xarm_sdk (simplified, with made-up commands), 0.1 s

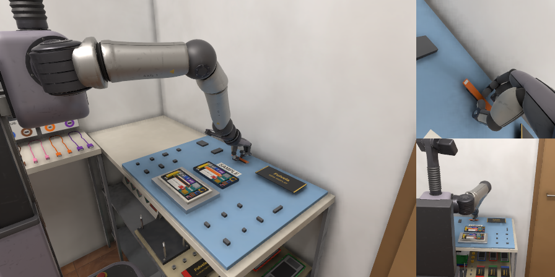R 601 -151 17, 5 0 -100, 100 0 5, 3, tips 15 27 90, 16 47 92, 6 37 62, -8 34 55. Base. Camera -28 -756 486, 56 72 -40, 78 -62 -2
arm.set_servo_cartesian([600.8, -150.9, 17.0, 177.2, 0.0, 90.1])
arm.set_gripper_position(30)
arm.move_thumb(14.7, 26.5, 90.1)
arm.move_index(15.6, 46.9, 91.6)
arm.move_middle(5.7, 37.0, 61.8)
arm.move_ring(-8.4, 33.6, 54.9)
base.move(0.0, 0.0, 0.0)

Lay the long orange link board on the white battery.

arm.set_servo_cartesian([600.3, -150.9, 22.1, 177.2, 0.0, 90.1])
arm.set_gripper_position(0)
arm.move_thumb(14.9, 30.5, 88.6)
arm.move_index(16.5, 41.9, 89.4)
arm.move_middle(5.7, 37.0, 59.2)
arm.move_ring(-8.4, 33.6, 52.4)
base.move(-0.1, 0.0, 0.0)
